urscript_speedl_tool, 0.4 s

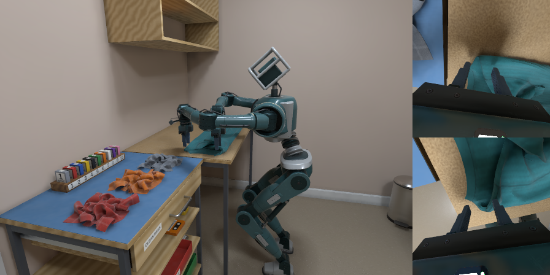R 60 449 1411, 2 100 5, 29 -5 95, 49. L -130 447 1474, 2 100 6, 28 -6 96, 47. Base. Camera 1303, -1 27 96, 100 2 0

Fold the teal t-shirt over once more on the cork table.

speedl(in_tool([-0.015, -0.004, 0.048, 0.00, 0.00, 0.00]), a=5) # right
rq_move(142) # right
speedl(in_tool([-0.010, -0.005, 0.049, 0.00, 0.00, 0.00]), a=5) # left
rq_move(146) # left
set_base([0.000, 0.000, 0.000])
